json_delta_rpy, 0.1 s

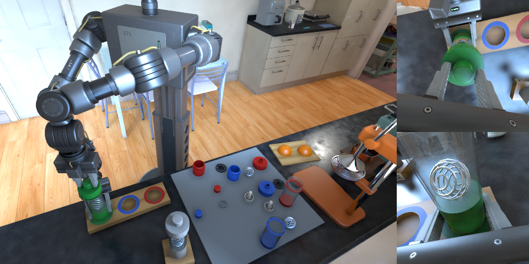R 629 56 40, 66 66 -35, 71 -71 0, 56. L 629 55 220, 0 0 -100, -37 93 1, 38. Base. Camera 945 514 835, -73 -22 -65, -34 94 5

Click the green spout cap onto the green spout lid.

{"right": {"grip": 0.42}, "left": {"position": {"x": 0.1, "y": -0.1, "z": 4.5}}}
